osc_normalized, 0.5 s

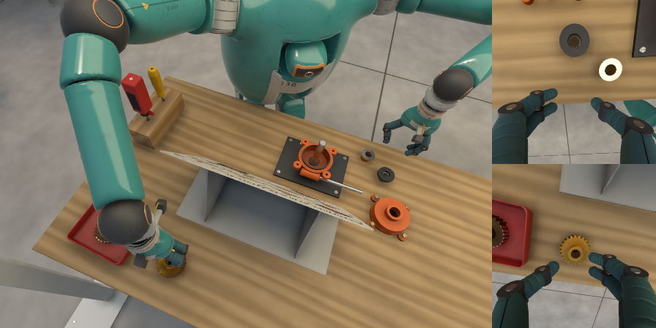R 528 -483 90, 1 0 -100, 42 91 1, 43, tips 0 -31 145, 12 30 146, -12 30 146. L 398 221 66, 0 1 -100, -71 -71 -1, 49, tips 0 34 145, 12 -32 147, -12 -33 146. Base. Camera 699 -360 727, -47 17 -87, 28 96 3

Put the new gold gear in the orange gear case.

[0.000, 0.002, -0.253, 0.000, 0.002, -0.014, 0.38, 0.000, 0.019, 0.000, 0.000, -0.030, 0.001, 0.000, -0.027, 0.000, 0.000, 0.000, 0.000, 0.000, 0.000, 0.000, 0.21, 0.000, 0.000, 0.000, 0.000, 0.000, 0.000, 0.000, 0.000, 0.000, 0.000, 0.000, 0.000]
